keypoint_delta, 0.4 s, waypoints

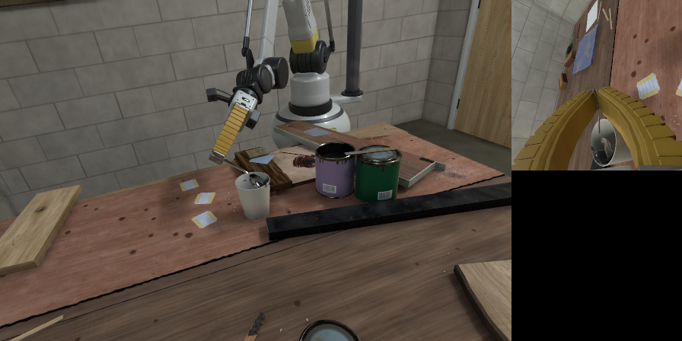R -110 251 546, -34 37 -86, -45 74 50, 0. Camera 380, -6 47 88, 99 12 0

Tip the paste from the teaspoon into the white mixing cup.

R494497499500500499499500499
